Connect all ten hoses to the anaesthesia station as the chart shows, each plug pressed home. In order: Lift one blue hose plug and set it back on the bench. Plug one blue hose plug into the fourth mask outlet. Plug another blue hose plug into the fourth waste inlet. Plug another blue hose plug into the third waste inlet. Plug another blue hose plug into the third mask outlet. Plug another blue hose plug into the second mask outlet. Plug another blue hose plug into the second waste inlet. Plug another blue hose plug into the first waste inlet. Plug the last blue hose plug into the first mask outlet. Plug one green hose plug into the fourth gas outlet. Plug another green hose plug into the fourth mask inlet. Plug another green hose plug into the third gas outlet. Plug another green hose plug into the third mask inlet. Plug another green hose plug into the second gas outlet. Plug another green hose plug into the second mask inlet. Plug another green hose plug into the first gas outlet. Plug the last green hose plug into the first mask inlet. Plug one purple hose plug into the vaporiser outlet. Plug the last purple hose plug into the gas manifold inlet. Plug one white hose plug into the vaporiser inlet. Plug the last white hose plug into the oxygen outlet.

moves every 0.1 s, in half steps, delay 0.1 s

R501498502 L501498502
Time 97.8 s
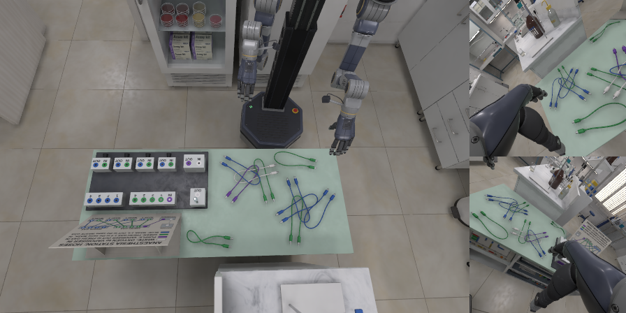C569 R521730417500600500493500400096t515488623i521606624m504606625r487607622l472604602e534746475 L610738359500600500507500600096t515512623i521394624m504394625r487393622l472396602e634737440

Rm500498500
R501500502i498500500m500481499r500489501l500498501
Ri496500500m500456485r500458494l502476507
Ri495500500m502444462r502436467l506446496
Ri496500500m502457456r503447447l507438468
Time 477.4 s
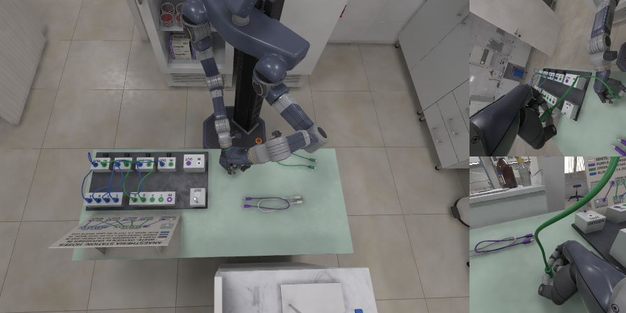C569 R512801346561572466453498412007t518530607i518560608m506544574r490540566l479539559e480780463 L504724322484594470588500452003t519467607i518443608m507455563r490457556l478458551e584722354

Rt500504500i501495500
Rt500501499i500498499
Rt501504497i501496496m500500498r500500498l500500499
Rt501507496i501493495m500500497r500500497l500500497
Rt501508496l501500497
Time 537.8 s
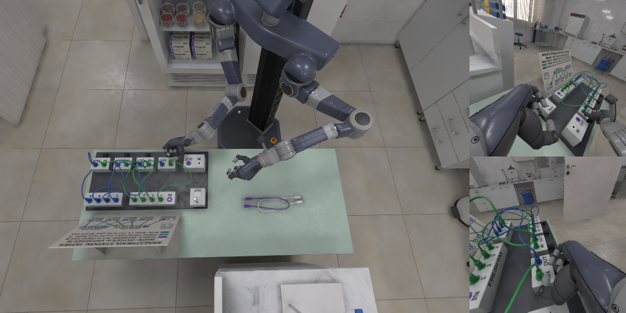C569 R432783353470575441411500545012t517528606i517566607m507543574r490540565l479539559e508765438 L502743330432565536547500588017t517475606i517431608m506456574r490459566l478460559e622705362

R520484506523474491500t500501499i500498499r499500500l500501500 L539500485e520530523
R519488503522474493500t501504499i501496499m500500497r500500497l500500498 L539500485e516530523
R518488505522472493500t500500501i500499500m500500501r500500501l501500500e503490488 L538498487e516528523
R518488505523472494500i500501501m500500501r500500501l500500501 L539498488e513522521
R517492504524474497500 L539500488e513524521
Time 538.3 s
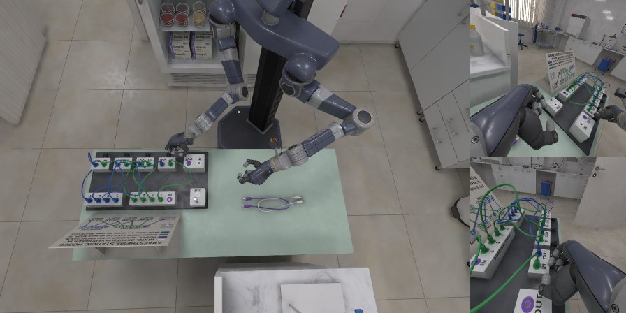C569 R438780355490588454402500520008t518530606i518564607m506543573r490540565l479539559e510763436 L513743326432565536547500588017t517475606i517431608m506456574r490459566l478460559e628713369

R518488502523474498500 L538496487e511520519
R518490502523472498500 L531498490e507516514
R518490502523472498500 L521498495e503508507
R517492504523474501500
R518492502524474504500 L502498501
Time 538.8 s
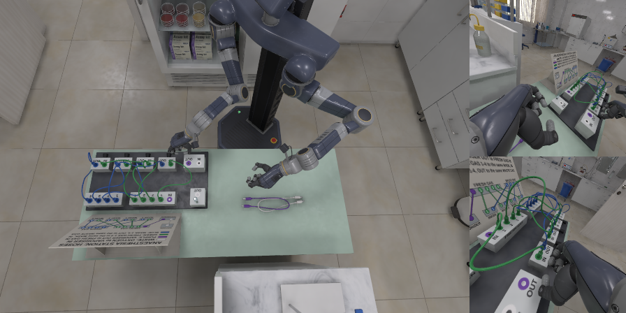C569 R443778356501597474400500494011t517528607i518566608m506543574r490540566l478539560e510760432 L521743322432565536547500588017t517475606i517431608m506456574r490459566l478460559e631718374

R519492501524472504500
R519492501524472504500
R519490501523474506500
R518492502522474507500
R518492502522472507500
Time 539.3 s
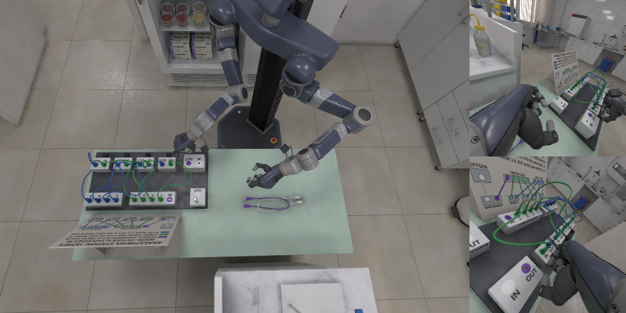C569 R449776356500600497405499468011t517528607i518566608m506543574r490540566l478539560e509757429 L521743322432565536547500588017t517475606i517431608m506456574r490459566l478460559e631718374

R518492502520472509500
R519492501519474511500
R519494501519474511500
R519492501518474512500e507494500
R519492501520474513500
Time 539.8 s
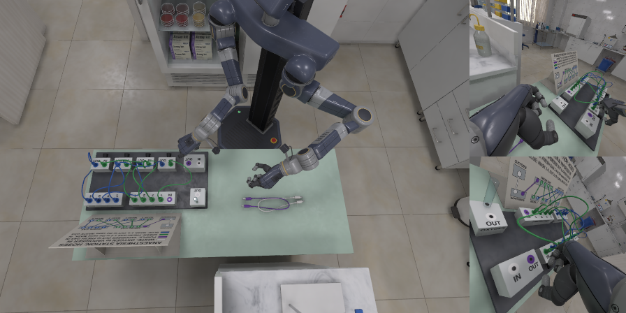C569 R453774357489598516417500445011t517528607i518566608m506543574r490540566l478539560e509756429 L521743322432565536547500588017t517475606i517431608m506456574r490459566l478460559e631718374

R521492502519472515500
R521494502516472516500
R518494502516474516500
R518492502515474517500
R521494502514472519500
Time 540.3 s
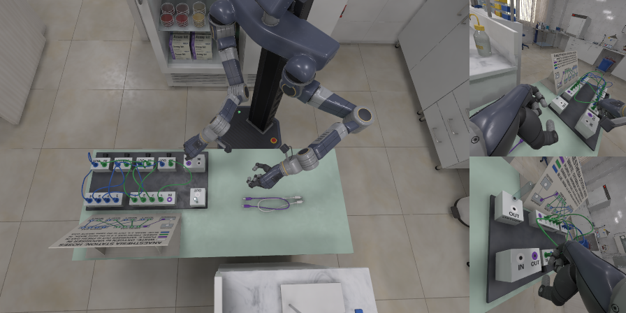C569 R458772357469591527434500425011t517528607i518566608m506543574r490540566l478539560e511757430 L521743322432565536547500588017t517475606i517431608m506456574r490459566l478460559e631718374

R521494502514472519500
R519492501514474519500
R518494502511474519500
R515494503507478514500
R511496502505486511500
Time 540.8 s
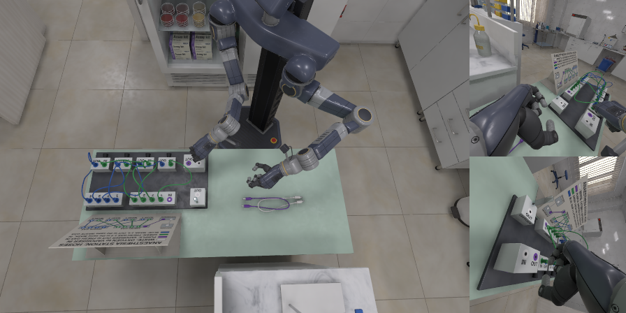C569 R462770357446580527455500410011t517528607i518566608m506543574r490540566l478539560e511762434 L521743322432565536547500588017t517475606i517431608m506456574r490459566l478460559e631718374

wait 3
R501498503
hold
L498500503
hold
L499498502
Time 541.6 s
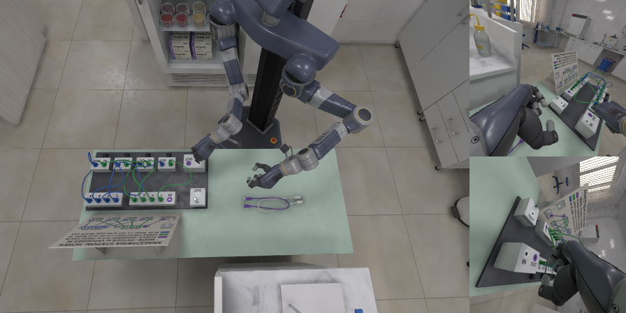C569 R463769356443578526459500409011t517528607i518566608m506543574r490540566l478539560e512763436 L521743322432565536547500588017t517475606i517431608m506456574r490459566l478460559e631718374

hold
hold
B500500501
B500500508
B500500521
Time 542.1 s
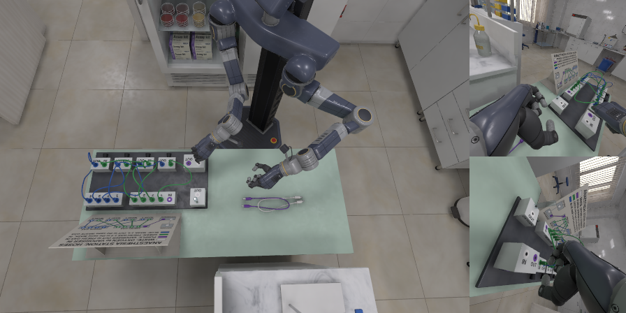C569 R464769356443578526459500409011t517528607i518566608m506543574r490540566l478539560e512763436 L522743322432565535546500589017t517475606i517431608m506456574r490459566l478460559e631718374

B500500535
B500501547
B500501558
B501501565
B501500569
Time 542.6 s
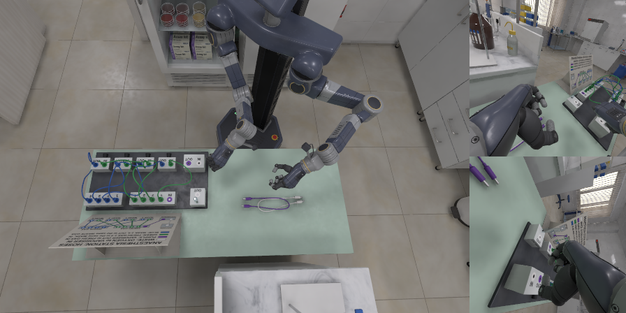C569 R484769344439578516475500403011t517528607i518566608m506543574r490540566l478539560e516763431 L547743320427565523531500595017t517475606i517431608m506456574r490459566l478460559e643718388

B500500570
B500501568
B500501562
B500501553
B500500541
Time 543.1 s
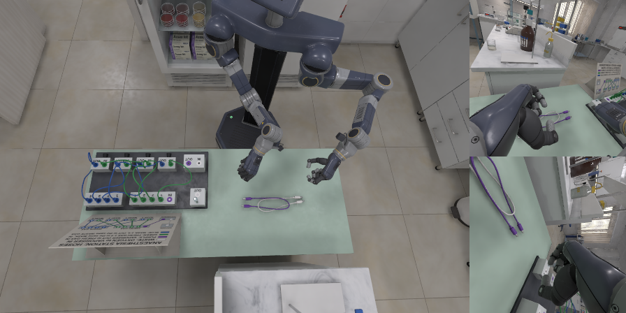C569 R516769333437578500501500400011t517528607i518566608m506543574r490540566l478539560e526763425 L583743326424564504505500600017t517475606i517431608m506456574r490459566l478460559e660718416

B500500528
B500500514
hold
hold
hold
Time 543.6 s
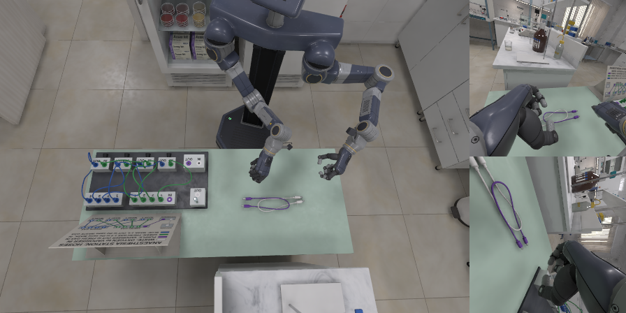C569 R525769331437578495508500400011t517528607i518566608m506543574r490540566l478539560e529763424 L593743329424565499498500600017t517475606i517431608m506456574r490459566l478460559e663718427

hold
R498514483
R497534459500498500500
R494548440
R497560432499498498500
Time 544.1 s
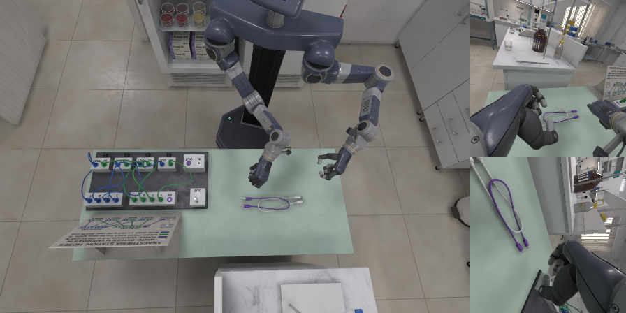C569 R525775325437577495508501400011t517528607i518566608m506543574r490540566l478539560e529762422 L593743329424565499498500600017t517475606i517431608m506456574r490459566l478460559e663718427

R497572437497498499500
R497576450497498499500
R497564472
R499546494
R499526503
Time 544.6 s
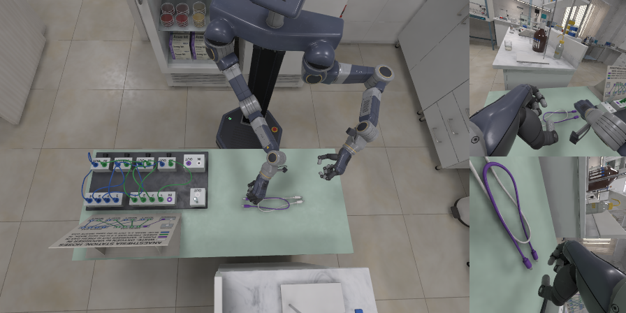C569 R524793311437578494509500400011t517528607i518566608m506543574r490540566l478539560e524758413 L593743329424565499498500600017t517475606i517431608m506456574r490459566l478460559e663718427

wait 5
R498498501
hold
hold
hold
R503518501
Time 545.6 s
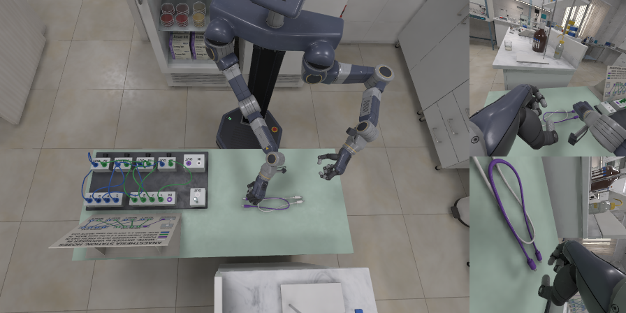C569 R524795311437578494510500400011t517528607i518566608m506543574r490540566l478539560e524759413 L593743329424565499498500600017t517475606i517431608m506456574r490459566l478460559e663718427

R504536500500504500500
R503538501
R501532502
R499526503
R497520504
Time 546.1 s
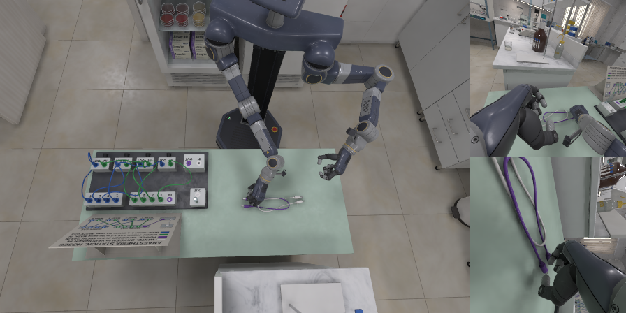C569 R525804311437578495508500400011t517528607i518566608m506543574r490540566l478539560e523758411 L593743329424565499498500600017t517475606i517431608m506456574r490459566l478460559e663718427

R497516504
R498512501
hold
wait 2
R498498501t500505500i500495500
R498498496
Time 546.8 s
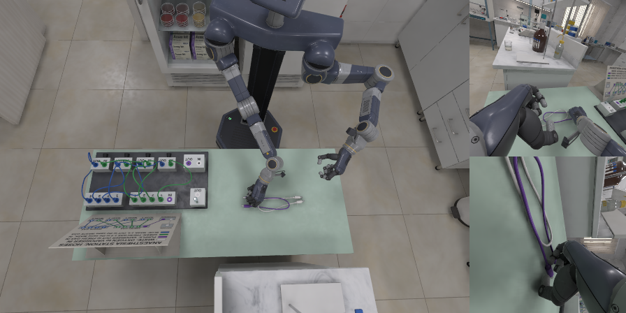C569 R525808311437578495508500400011t517528607i518566608m506543574r490540566l478539560e522758410 L593743329424565499498500600017t517475606i517431608m506456574r490459566l478460559e663718427

R499498494i500495500
R499498494i501495500
Rt500501500i500495500
Rt500498500i500497500
Rt501504497i501495497m500500499r500500499l501500499
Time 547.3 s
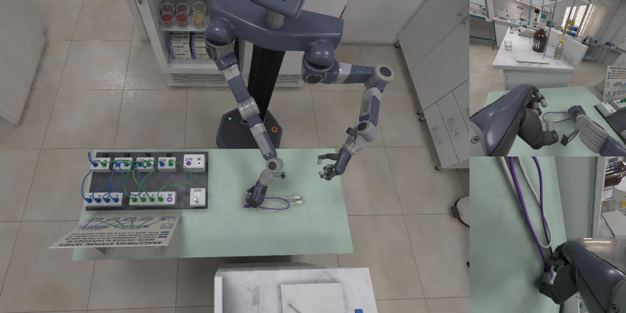C569 R525807309437578495508500400004t517533607i518559608m506543574r490540566l478539560e522756408 L593743329424565499498500600017t517475606i517431608m506456574r490459566l478460559e663718427

Rt502511493i502490493m500500497r500500497l501500497
R499492503t502516491i503486491
R499484503t502513493i503488493m500500497r500500497
R499474503t501510495i502490495m500500497r500500497l501500497
R499470503t500507497i499493497m500500497
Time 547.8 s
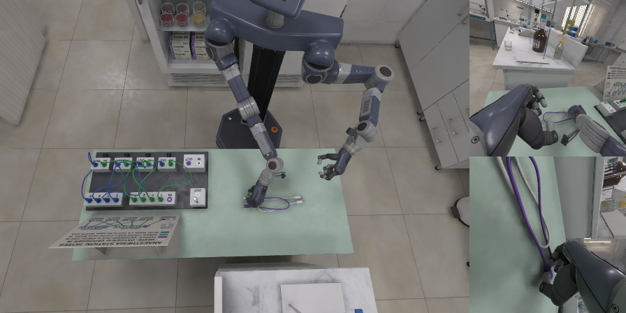C569 R525806309437578495508500400002t518533606i520558607m506543571r490540563l479539557e522756409 L592743329424565499498500600017t517475606i517431608m506456574r490459566l478460559e663718427

R498478501m500500497r500500497
Rt501507497m500500497r500500497l500500498
Rm501500497l500500498
hold
R499494503i502492495m500501497r500501498l500501498
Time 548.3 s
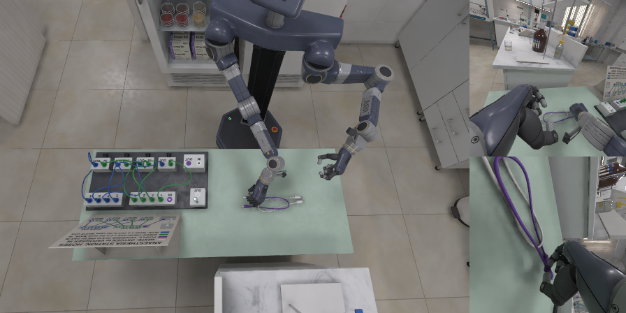C569 R525802309437578495508500400002t517534606i518558608m506543566r490540559l479539554e522756409 L593743329424565499498500600017t517475606i517431608m506456574r490459566l478460559e663718427

R499470503e513494503
R498442501500500496500
R496416497502500486500m500501499r500501499l500501499
R493398495503500476500
R488392490501500468500
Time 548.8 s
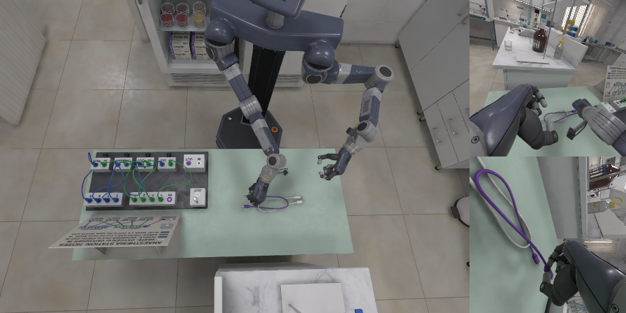C569 R525791308441581495508500400003t517534606i519558608m506544563r490541557l479541552e525755410 L593743329424565499498500600017t517475606i517431608m506456574r490459566l478460559e663718427

R488396490502500465500t501509495i501490494r499501499l500501500 L496500500
R489398488504500464500t501508496i501491495l500501499 L487512493
R489400488503498462500t502509495i502490494r500501499e511438465 L479528486
R490402489503498462500t501507496i501492495r500501499 L468542478
R490402489504500464500 L461550473
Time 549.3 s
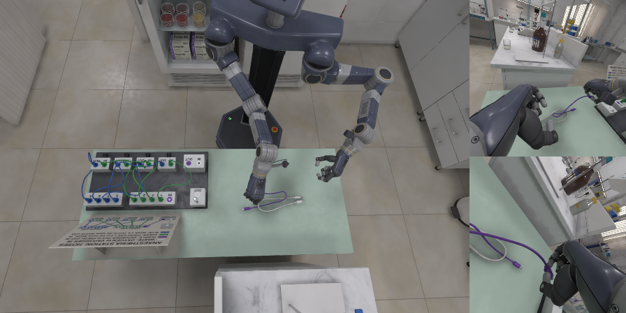C569 R524763305471596497509499400003t518534606i519558608m506545563r490542556l478542551e528743403 L590746327424565499499500600017t517475606i517431608m506456574r490459566l478460559e663719424

R487400489506500463500i501492496 L460554471499498503500e490520454
R488402490506498463500 L460554471
R491408491502500465500 L460552471
R492418493502500470500 L460552471
R493430495502500474500 L462554470
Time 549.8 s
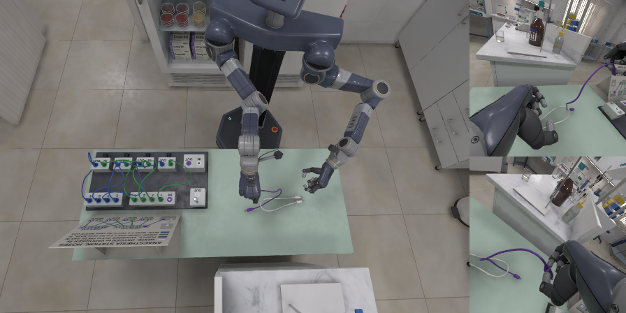C569 R523737301505600500509500400003t518534606i519558608m506545563r490543555l478542550e525723393 L579761318423563499498500600017t517475606i517431608m506456574r490459566l478460559e660725412

R493442495502500477500 L461554468499498503500e475528452
R496454497502500486500 L459554469
R498464501 L460552471
R497474504 L461552473
R497482504 L459552474
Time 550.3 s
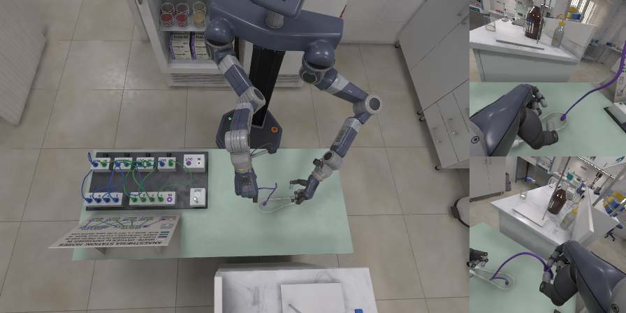C569 R522722300521598502510500400003t518534606i519558608m506545563r490543555l478542550e520711389 L568777309422562498498500600017t517475606i517431608m506456574r490459566l478460559e653733400

R499500503 L456552475500498500500
R499516503 L453550479e463528463
R499524503 L461538489e471518470
R497524504e506514504 L471522497498500501500e481508481
R498514505e506506504 L486508503e490502489
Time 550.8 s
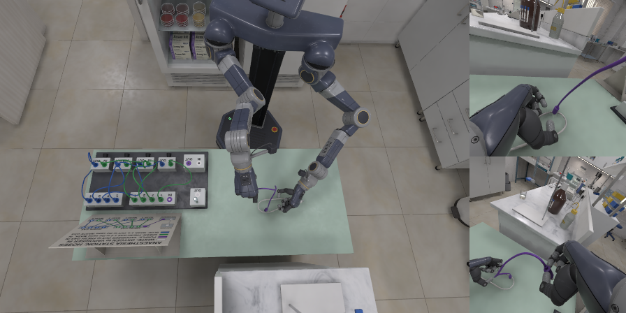C569 R522723300521598502509500400003t518534606i519558608m506545563r490543555l478542550e520713389 L557790303422562498497500600017t517475606i517431608m506456574r490459566l478460559e644741390

L496500505e495502496
Le499502498
hold
L498498501
hold
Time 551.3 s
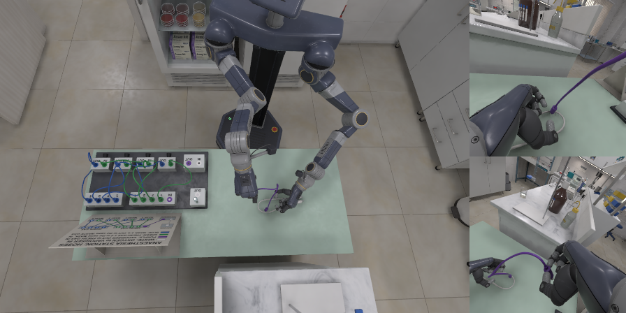C569 R522725300521598502510500400003t518534606i519558608m506545563r490543555l478542550e521714390 L555792303421562498497500600017t517475606i517431608m506456574r490459566l478460559e643741389

hold
hold
L492508493496498500500
L485520480491498500500
L478526475489500501500
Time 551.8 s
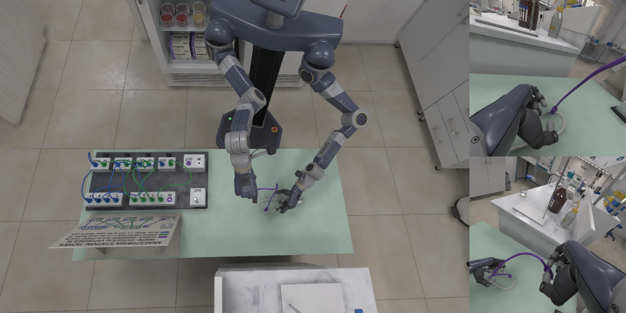C569 R522725300521598502509500400003t518534606i519558608m506545563r490543555l478542550e521713390 L554793302421562496497502600017t517475606i517431608m506456574r490459566l478460559e642743389

L477528473489500501500
L469528480491500500500
L464522487
L470512495497498499500
L481504498
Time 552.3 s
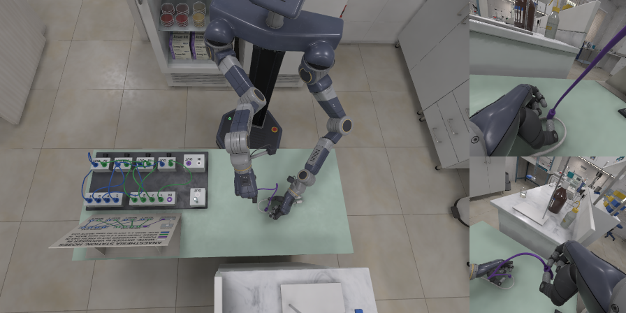C569 R522725300521598502509500400003t518534606i519558608m506545563r490543555l478542550e521713390 L547800295421560492497509600017t517475606i517431608m506456574r490459566l478460559e630756388

hold
hold
L499498503
hold
Lt500496500i500504500
Lt500495500i500505500
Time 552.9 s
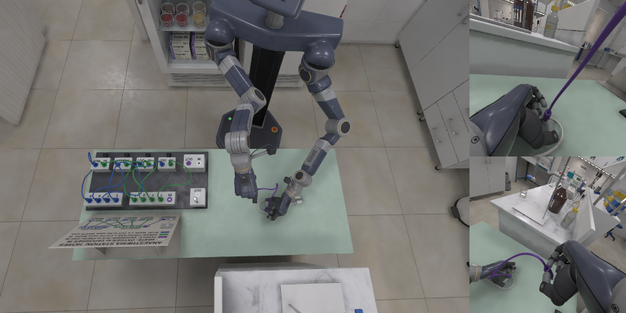C569 R522725300521598502509500400003t518534606i519558608m506545563r490543555l478542550e521713390 L545801294421561491496510599017t517475606i517431608m506456574r490459566l478460559e629756387

Li500505500
Li501505500
Li501505500
Lt500499500i501505500
Lt500498500i500505500
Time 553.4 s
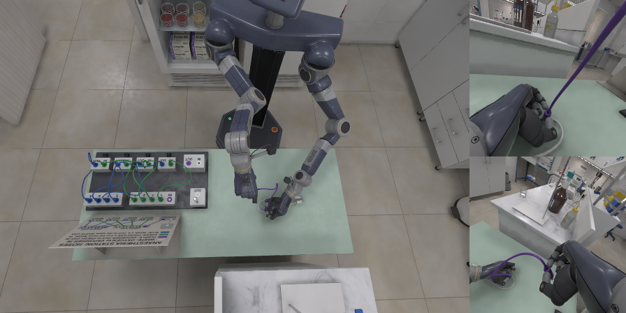C569 R522725300521598502509500400003t518534606i519558608m506545563r490543555l478542550e521713390 L545801294421561491496510599008t517470606i518438608m506456574r490459566l478460559e629756387

Lt500497500i500505500
Rt500507497i501491495 Lt500496500i500505500
Lt500499499i500502499
Lt501496498i501504497m500500498r500500498l501500499
Lt501493496i502507495m500500497r500500497l501500497
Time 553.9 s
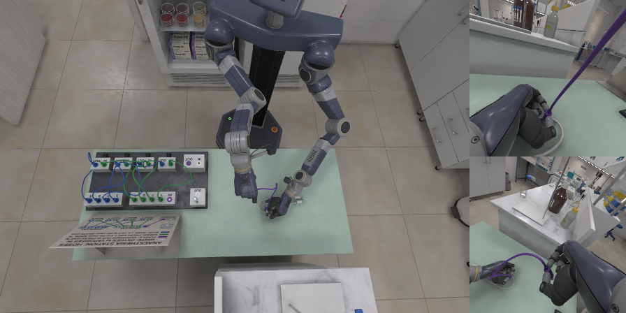C569 R522725300521598502509500400003t518533606i518558608m506545563r490543555l478542550e521713390 L545801294421561491496510599004t517468607i518442609m506456574r490459566l478460559e629756387

Lt501492496i502508495m500500497
Lt500491496i501509495m500500497r500500497
Li501510495m500500497r500500497l500500498
Lm500500497l500500498
Lm500500497r500500497l500500498
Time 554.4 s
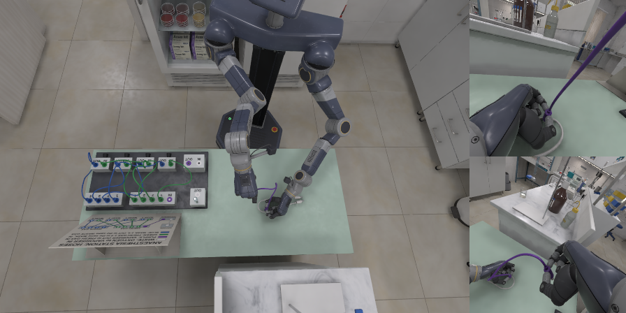C569 R522725300521598502509500400003t518533607i518558608m506545563r490543555l478542550e521713390 L545801294421561491496510599003t518467607i518442608m507456570r490460562l479460556e629756387

Lm500500497l500499498
Lm500500497r500499497l500499498
hold
Lm500500497r500499498l500499498
hold
hold
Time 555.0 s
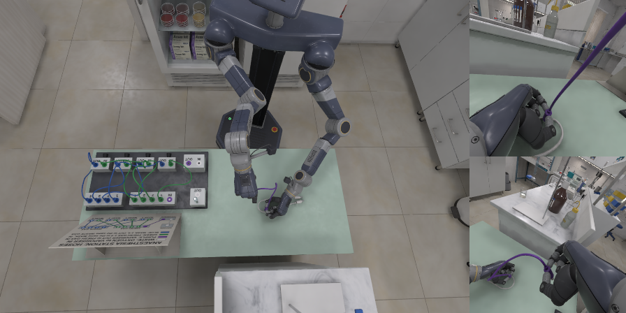C569 R522725300521598502509500400003t518533607i518558608m506545563r490543555l478542550e521713390 L545801294421561491496510599003t518467607i518442608m507456564r490459557l478459552e629756387

Lt501487493i503514492m500499500r499499499
Lt501483490i503517489e485524514
Li504517489m500499500e476540524
Lt502482489i504518488r500499499e473538523
Le472534519
Le469534518
